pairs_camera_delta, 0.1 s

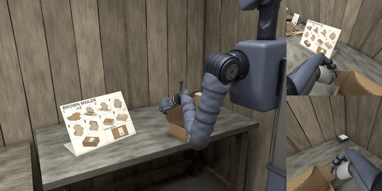R 403 11 1683, -66 63 41, 28 -30 91, 0, tips 15 39 123, 19 51 124, 5 55 126, -13 55 123, -27 50 110. L 143 75 1516, 9 45 89, 100 -1 -9, 0, tips 15 -40 123, 21 -51 124, 4 -56 126, -13 -57 121, -27 -51 109. Base. Camera 1522, -4 -95 -30

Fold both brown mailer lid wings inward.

R: position x=+0 y=+4 z=-11 rotation rx=-0.2 ry=+5.9 rz=+2.0 thumb thumb_x=+4 thumb_y=+28 thumb_z=-14 index index_x=+1 index_y=-13 index_z=-6 middle middle_x=+0 middle_y=-10 middle_z=-4 ring ring_x=+1 ring_y=-8 ring_z=-3 little little_x=+0 little_y=+0 little_z=+0 | L: position x=+12 y=+1 z=-4 rotation rx=+0.2 ry=-6.0 rz=-2.0 thumb thumb_x=+4 thumb_y=-28 thumb_z=-14 index index_x=-1 index_y=+15 index_z=-7 middle middle_x=+0 middle_y=+11 middle_z=-5 ring ring_x=+1 ring_y=+5 ring_z=-2 little little_x=+0 little_y=+0 little_z=+0 | base forward=+0 left=+0 turn_left=+0.0
